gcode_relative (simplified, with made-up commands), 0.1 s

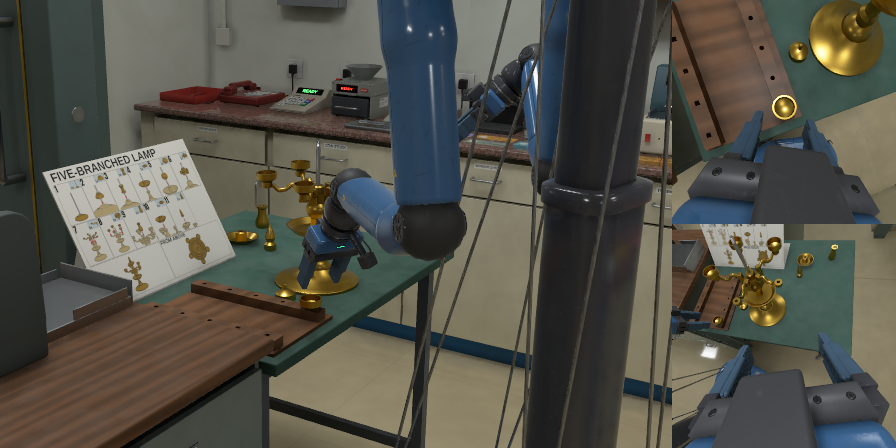R 384 -301 323, 58 40 -71, 56 -83 0, 94. L 376 96 103, 48 -12 -87, -24 -97 0, 58. Base. Camera -761 1186 673, 68 -68 -28, -70 -71 2

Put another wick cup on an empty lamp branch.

T2 G91 G1 X3.9 Y-1.1 Z-6.6 A0.0 B-0.3 C0.0 S57.8
